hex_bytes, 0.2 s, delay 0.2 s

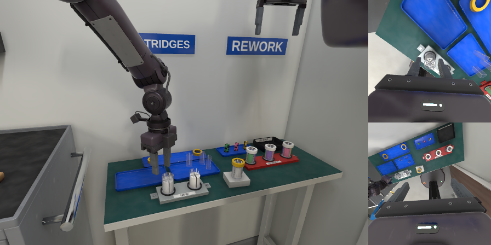R 286 -57 683, 0 100 0, 100 0 8, 110. L -64 343 541, 3 100 -2, 56 0 83, 44. Base. Camera 439, 1 34 94, 100 -2 0

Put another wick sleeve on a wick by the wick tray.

8008008008008008000007CB811803804812AF890D800800800
